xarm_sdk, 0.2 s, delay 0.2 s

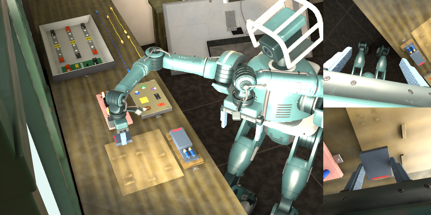R 459 -490 49, 0 0 -100, 60 80 0, 57. L 416 18 302, 0 0 -100, 0 -100 0, 110. Base. Camera 1337 416 1241, -60 -47 -64, -57 82 -6
right.set_servo_cartesian([458.6, -489.6, 49.1, -179.9, 0.2, 143.2])
right.set_gripper_position(440)
left.set_servo_cartesian([416.0, 18.5, 301.6, 180.0, 0.1, 0.1])
left.set_gripper_position(850)
base.move(0.0, 0.0, 0.0)

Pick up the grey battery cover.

right.set_servo_cartesian([438.9, -423.3, 69.5, -179.6, -0.1, 122.1])
right.set_gripper_position(337)
left.set_servo_cartesian([415.9, 18.5, 301.6, 180.0, 0.1, 0.1])
base.move(-0.1, 0.0, 0.0)
